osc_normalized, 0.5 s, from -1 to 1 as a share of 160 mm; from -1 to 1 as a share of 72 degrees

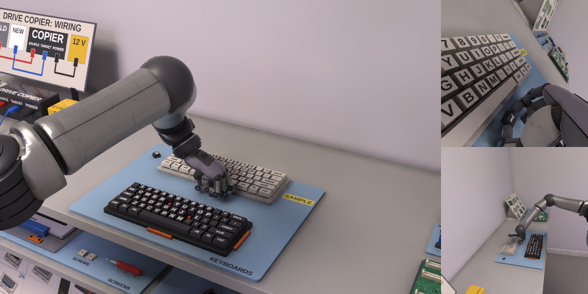R 545 -195 9, 0 0 -100, 8 -100 0, 14, tips 14 21 90, 14 58 92, 6 37 62, -9 34 55. Base. Camera -289 -711 671, 75 45 -48, 50 -87 -2

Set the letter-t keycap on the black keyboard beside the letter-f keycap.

[0.000, 0.000, 0.000, 0.000, 0.000, 0.000, 0.84, 0.006, 0.025, 0.006, 0.009, -0.044, 0.003, 0.000, 0.000, 0.000, 0.000, 0.000, 0.000, 0.000, 0.000, 0.000]
